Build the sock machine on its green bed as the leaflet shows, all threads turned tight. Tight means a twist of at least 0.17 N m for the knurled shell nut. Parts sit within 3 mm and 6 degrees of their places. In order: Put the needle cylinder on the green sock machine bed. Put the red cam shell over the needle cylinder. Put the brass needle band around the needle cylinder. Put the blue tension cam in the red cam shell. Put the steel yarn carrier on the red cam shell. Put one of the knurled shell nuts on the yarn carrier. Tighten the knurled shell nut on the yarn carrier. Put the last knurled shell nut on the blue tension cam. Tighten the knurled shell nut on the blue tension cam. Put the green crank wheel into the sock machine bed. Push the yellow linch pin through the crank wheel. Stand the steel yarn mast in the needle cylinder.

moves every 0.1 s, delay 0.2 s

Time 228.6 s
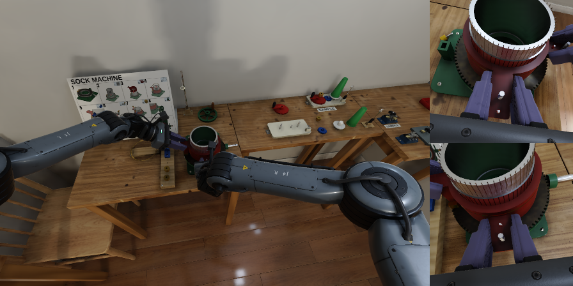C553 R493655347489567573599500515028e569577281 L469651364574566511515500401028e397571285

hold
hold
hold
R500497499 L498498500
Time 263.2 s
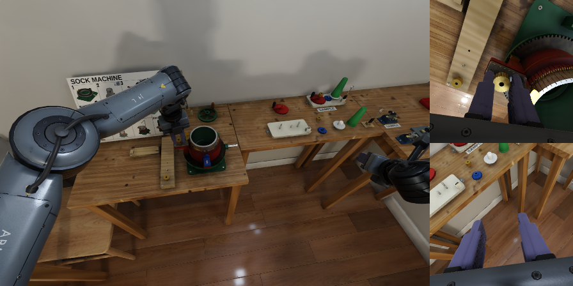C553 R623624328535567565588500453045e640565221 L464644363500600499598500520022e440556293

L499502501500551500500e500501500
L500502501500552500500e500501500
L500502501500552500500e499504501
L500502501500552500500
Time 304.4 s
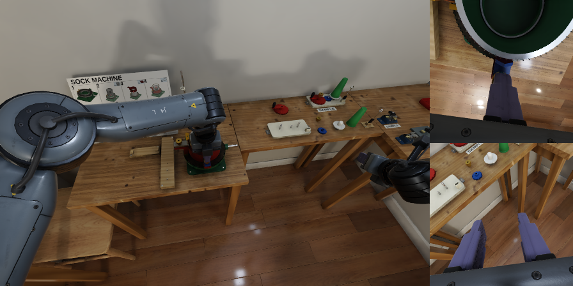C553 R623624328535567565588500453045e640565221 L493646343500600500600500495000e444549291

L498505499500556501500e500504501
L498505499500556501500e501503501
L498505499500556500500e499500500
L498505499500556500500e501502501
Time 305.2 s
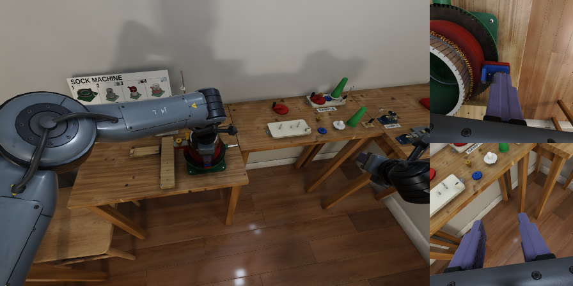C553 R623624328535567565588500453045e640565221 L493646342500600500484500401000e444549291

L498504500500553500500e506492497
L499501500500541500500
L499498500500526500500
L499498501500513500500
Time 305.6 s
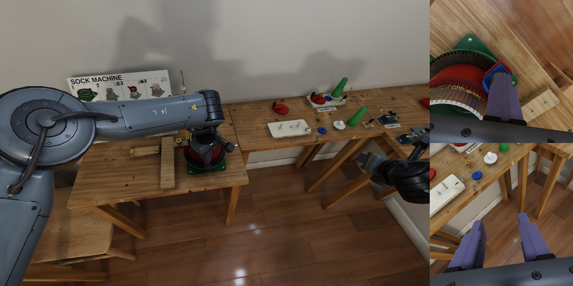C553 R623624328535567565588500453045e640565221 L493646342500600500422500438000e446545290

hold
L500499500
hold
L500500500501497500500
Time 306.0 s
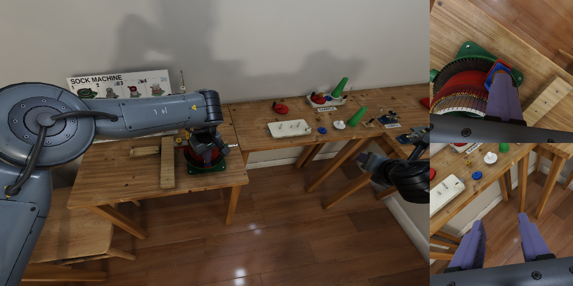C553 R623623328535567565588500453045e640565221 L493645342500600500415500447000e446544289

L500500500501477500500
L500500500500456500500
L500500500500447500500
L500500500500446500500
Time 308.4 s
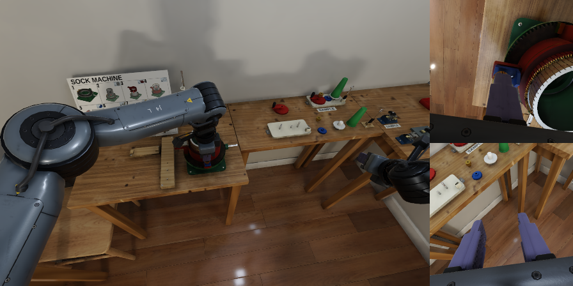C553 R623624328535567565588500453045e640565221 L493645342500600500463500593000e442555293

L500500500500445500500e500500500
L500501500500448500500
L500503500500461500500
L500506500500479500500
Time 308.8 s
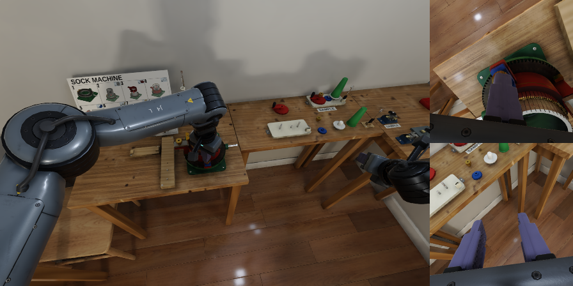C553 R623624328535567565588500453045e640565221 L493646342500600500407500536000e441556293

L500505499500511500500e501496499
L500505499500541500500
L500505499500554500500
L500505499500556500500
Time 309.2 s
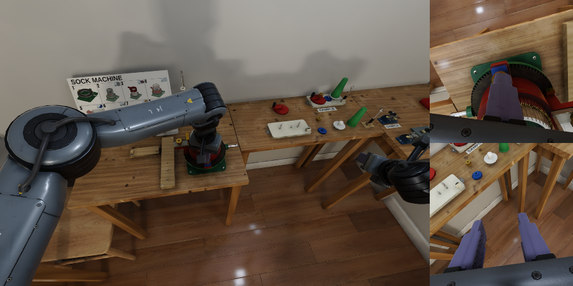C553 R623624328535567565588500453045e640565221 L493646342500600500411500546000e442555293

L500505499500556500500
L500505499500556500500
L500505499500556500500
L500505498500556500500e503496499
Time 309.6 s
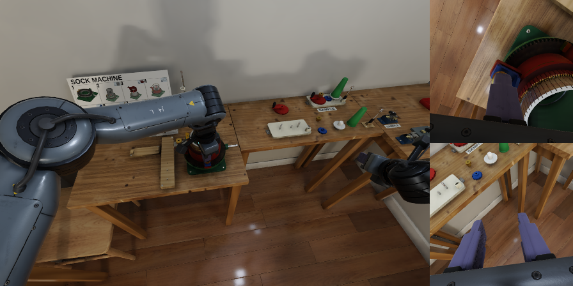C553 R623624328535567565588500453045e640565221 L493646343500600500474500597000e443551292

L499505498500556500500e501502501
L499505498500556500500e500503501
L499505498500556500500e500503501
L499505498500556500500e500500500
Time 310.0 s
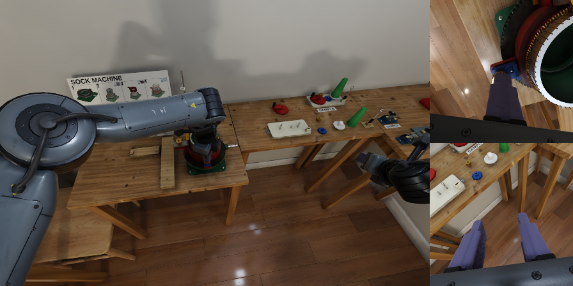C553 R623624328535567565588500453045e640565221 L493646343500600500563500578000e444549291

L499505498500556500500e501500500
L498505498500556501500e501503501
L498505499500556501500e500503501
L498505499499556500500e500501500
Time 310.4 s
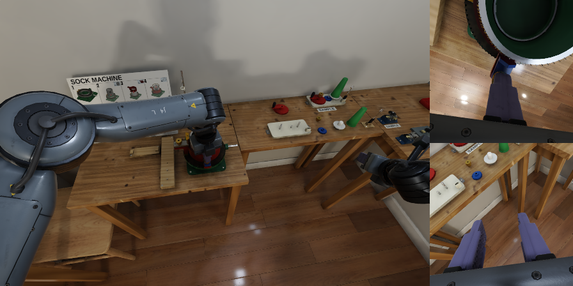C553 R623624328535567565588500453045e640565221 L493646343500600500599500516000e444549291

L498505499499556500500e500501500
L498505499500556500500e499503501
L498505499500556500500e499503501
L498505499500556501500e501504501
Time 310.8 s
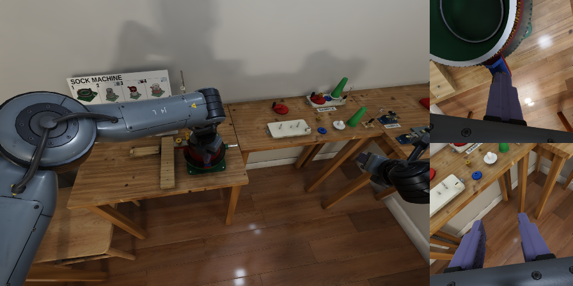C553 R623624328535567565588500453045e640565221 L493646342500600500571500429000e444549291

L498505500500556501500e501501500
L498505500500556500500e500500500
L498505500500556500500e500501500
L498505500500556500500e501503501
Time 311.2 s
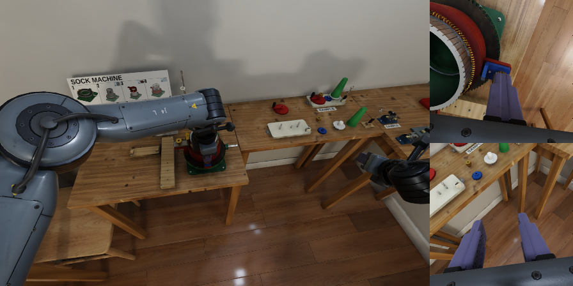C553 R623624328535567565588499453045e640565221 L493646342500600500495500400000e444548291

L499505500500556500500
L499504500500554500500
L499501500500541500500
L499498500500526500500
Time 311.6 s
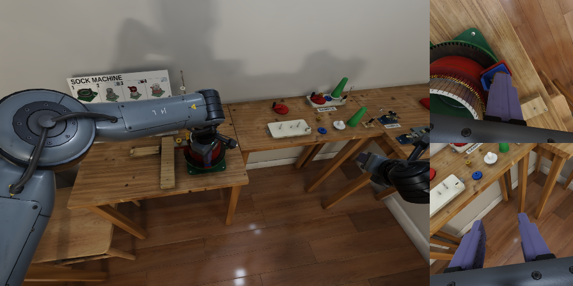C553 R623624328535567565588500453045e640565221 L493646342500600500430500428000e446546290

L499498500500513500500
L500498500500505500500
hold
hold
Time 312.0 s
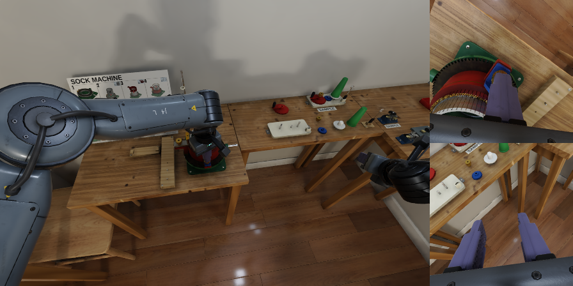C553 R623624328535567565588500453045e640565221 L493645342500600500415500447000e446544289

L500500500500477500500
L500500500500453500500
L500501500500446501500
L500501500500446501500
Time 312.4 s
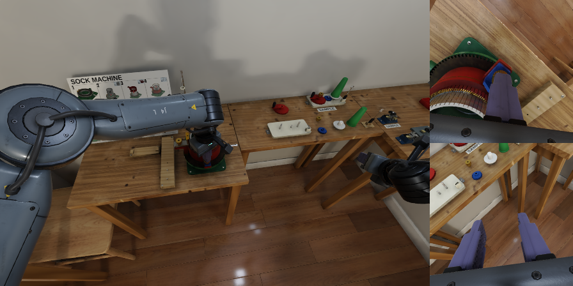C553 R623624328535567565588500453045e640565221 L493645342500600500438500421000e445546290

L500500500500445500500
L499500501501445500500
L500500501500446500500
L501500500500446500500
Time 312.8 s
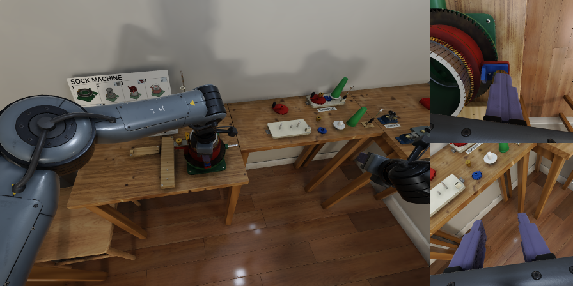C553 R623624328535567565588500453045e640565221 L492645342500600500517500402000e443552292

L500500500500446500500e499504501
L500501500500446500500e501499500
L500500500500445501500e501501500
L500500500500446500500e499500500
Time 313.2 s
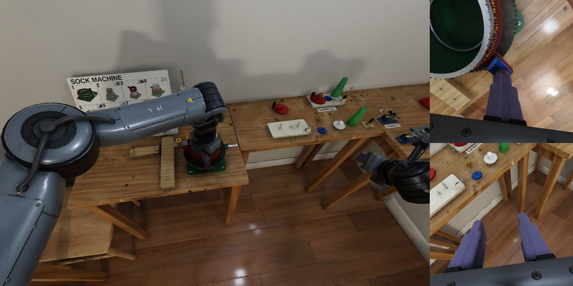C553 R623624328535567565588500453045e640565221 L493645342500600500584500446000e442555293

L500500500500446500500e501499500
L499500500500445500500e500499500
L500501500500445500500e500500500
L500500500500445500500e500500500
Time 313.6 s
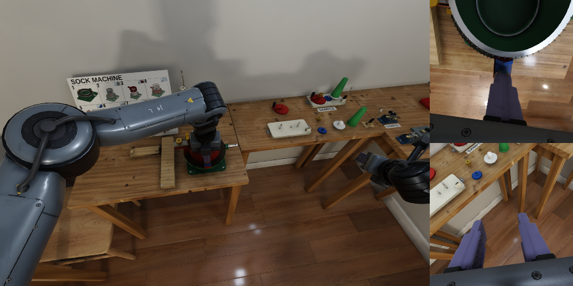C553 R623624328535567565588500453045e640565221 L493645342500600500596500527000e442555293

L501500500500446501500e500502500
L500500500500446501500e500501500
L500500500500445500500e500499500
L500500500500445500500e499500500
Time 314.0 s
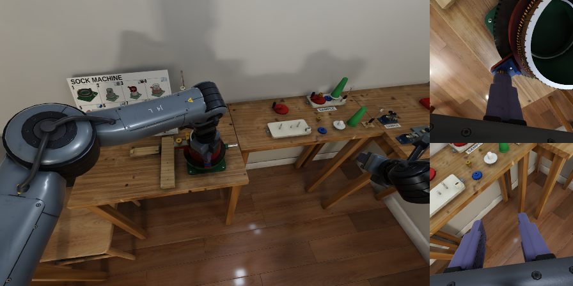C553 R623624328535567565588500453045e640565221 L493646342500600500545500589000e442556293

L500500500500446500500e499501500
L500500500500446500500e501500500
L500499500500445500500e500500500
L500500500500445500500e500500500
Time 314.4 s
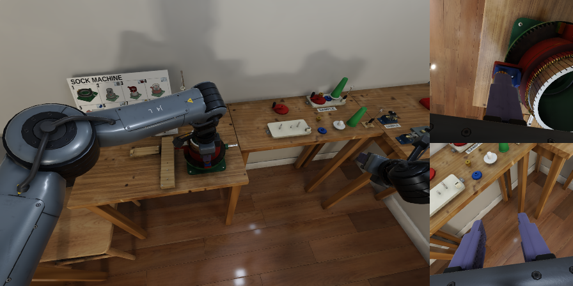C553 R623624328535567565588500453045e640565221 L493645342500600500463500593000e442555293

L500501499500446500500e500499500
L500501499500448500500
L500503500500460500500
L500506500500479500500e501506501
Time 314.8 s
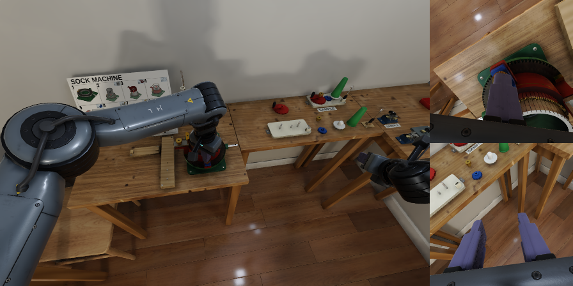C553 R623624328535567565588500453045e640565221 L493646342500600500407500536000e441556293

L500505500500512500500e503495499
L500505500500541500500
L500505500500553500500
L500505500500555500500
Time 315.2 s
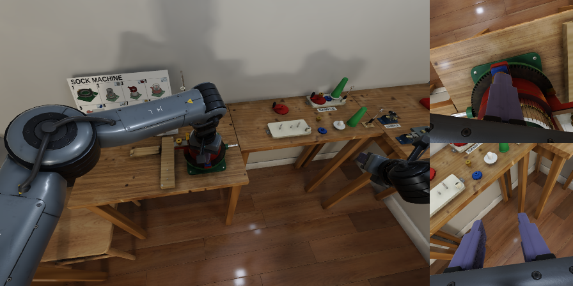C553 R623624328535567565588500453045e640565221 L493646342500600500411500546000e442555293

L500505500500556500500
L500505499500556500500
L500505499500557500500
L500505499500557500500e503497499
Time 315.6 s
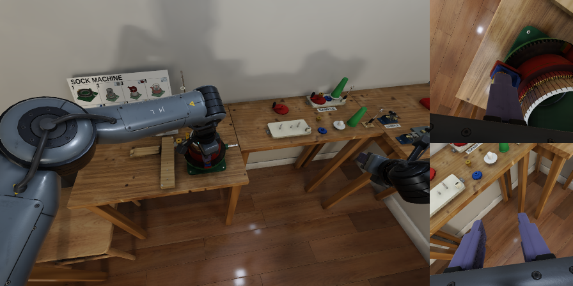C553 R623624328535567565588500453045e640565221 L493646343500600500474500597000e443551292

L500505499500556500500e501503501
L500505498500556500500e500503501
L500505498500556500500e500503501
L499505498500556500500e501502501
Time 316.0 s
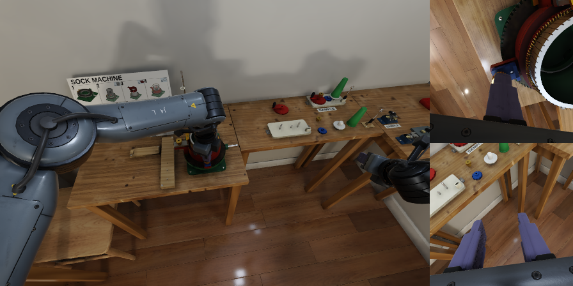C553 R623624328535567565588500453045e640565221 L493646343500600500563500578000e444549291

L499505498499556500500e501500500
L499505498500556500500e500500500
L499505498500556500500e499501500
L498505498500556501500e500504501
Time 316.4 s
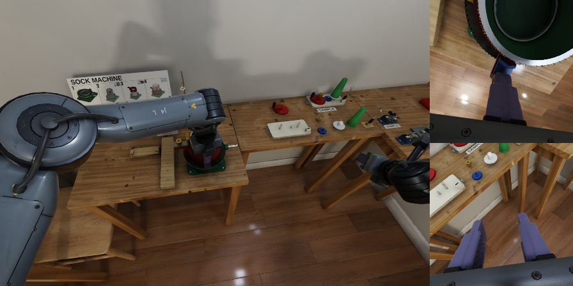C553 R623624328535567565588500453045e640565221 L493646343500600500599500516000e444549291

L498505498500556501500e500503501
L498505498499556500500e500503501
L498505499499556500500e500501500
L498505499500556500500e500503501
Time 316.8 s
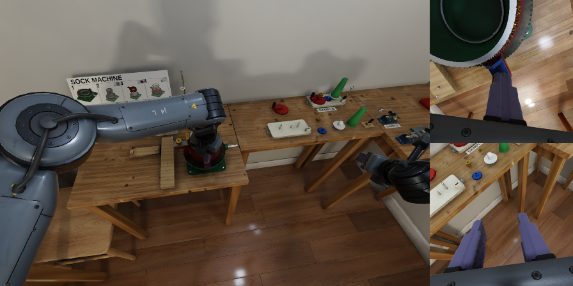C553 R623624328535567565588500453045e640565221 L493646343500600500578500437000e444549291

L498505499500556501500e500502500
L498505499500556500500e499500500
L498505500500556500500e499500500
L498505500500556501500e501501500
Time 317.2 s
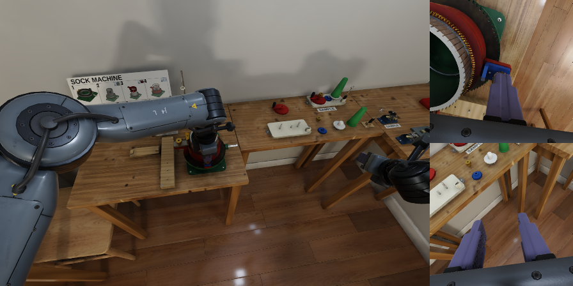C553 R623624328535567565588500453045e640565221 L493646342500600500505500400000e444549291

L498505500500556501500e503498499
L498504500500554500500e505491497
L498501500500541500500e504489496
L499498500500526500500
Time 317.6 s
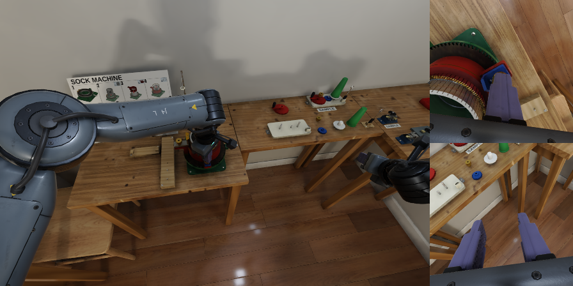C553 R623624328535567565588500453045e640565221 L493646342500600500430500428000e446546290

L499497501500514501500
hold
L500500500
hold
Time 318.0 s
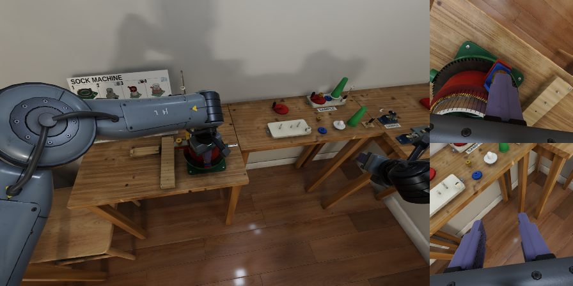C553 R623624328535567565588500453045e640565221 L493645342499600500415500447000e447544289

hold
hold
L500500500500477500500
L500500500500453500500
L500501500500446500500
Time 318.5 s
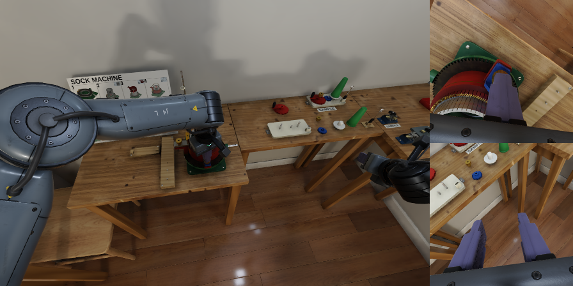C553 R623624328535567565588500453045e640565221 L493645342499600500423500436000e446545290

L500500500501446500500
L500500500500446500500
L500500500500445500500
L500500500500445500500
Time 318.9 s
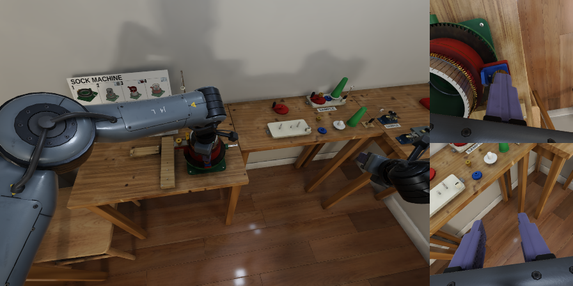C553 R623624328535567565588500453045e640565221 L493646342500600500496500400000e443551292

L500500500500446500500
L500501500500446500500e498505501
L500501500500446500500e501499500
L500500500500446501500e501501500
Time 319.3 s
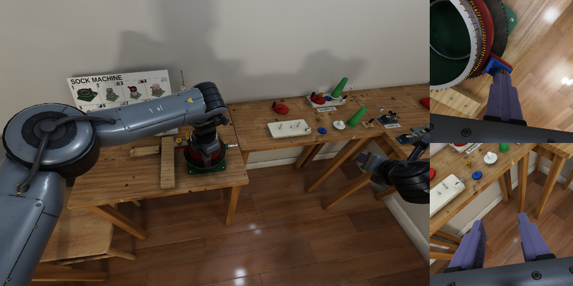C553 R623624328535567565588500453045e640565221 L493646342500600500572500430000e442556293

L500500500500445501500e500501500
L500500500500445500500e501499500
L500499500501445500500e499499500
L500500500501445500500e499499500
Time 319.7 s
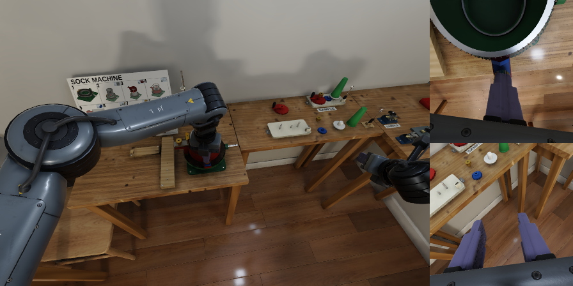C553 R623624328535567565588500453045e640565221 L493646342500600500600500506000e442556293

L500501500500446500500e501499500
L500500500500446500500e501500500
L500500500500445500500e499501500
L500500500500445500500e500500500
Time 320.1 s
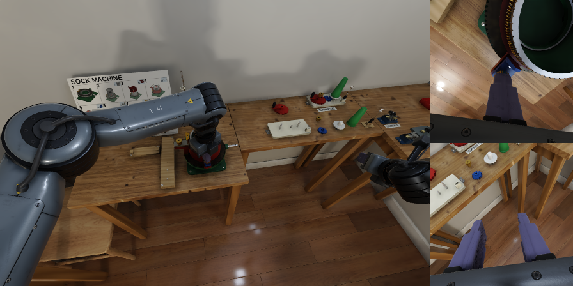C553 R623624328535567565588500453045e640565221 L493646342500600500554500584000e442555293

L500500500500445500500e500501500
L500500500500446500500e500501500
L500500500500446500500e501500500
L500500500500446500500e500500500
